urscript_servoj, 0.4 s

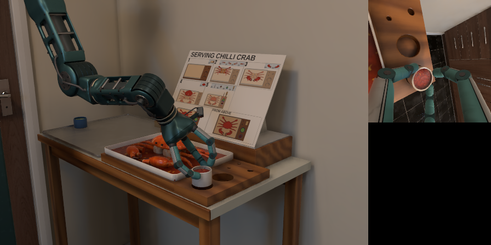R joints 66 22 74 37 -89 35, 375 -442 82, 40 -50 -77, -44 -84 31, 42, tips 0 -36 152, 14 8 147, -31 18 152. Torso joints 811. Base. Camera -120 -1235 434, 47 85 -25, 87 -49 -2
servoj([1.1546, 0.3770, 1.2899, 0.6501, -1.5510, 0.6087])
rq_move(183)
set_thumb([0.000, -0.036, 0.152])
set_index([0.014, 0.008, 0.147])
set_middle([-0.031, 0.018, 0.152])
set_torso([0.811])
set_base([0.000, 0.000, 0.0000])

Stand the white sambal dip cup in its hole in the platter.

servoj([1.1465, 0.3773, 1.2614, 0.6385, -1.5208, 0.5955])
rq_move(208)
set_thumb([0.000, -0.020, 0.147])
set_index([0.014, 0.008, 0.146])
set_middle([-0.013, 0.008, 0.146])
set_base([0.000, 0.000, -0.0001])
